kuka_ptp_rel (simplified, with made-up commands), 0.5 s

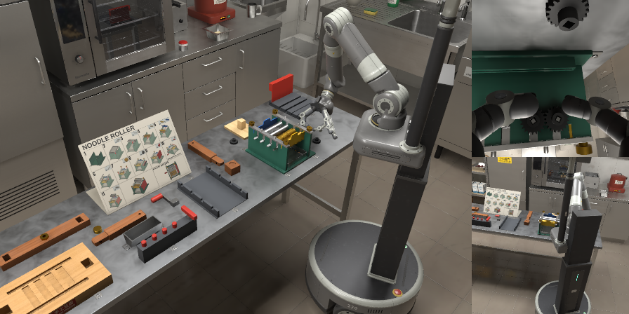R joints 13 43 -33 130 40 90 74, 395 -63 937, 18 75 -64, -94 31 11, 24, tips 0 -25 157, 30 123 159, 0 22 160, -30 122 159. Torso joints 816. Base. Camera 1 1775 2115, 32 -74 -59, -92 -40 1

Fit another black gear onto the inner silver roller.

PTP_REL {A1 -12.42, A2 -7.70, A3 -3.78, A4 1.93, A5 -3.94, A6 -21.29, A7 -5.68}
GRIP(24.0)
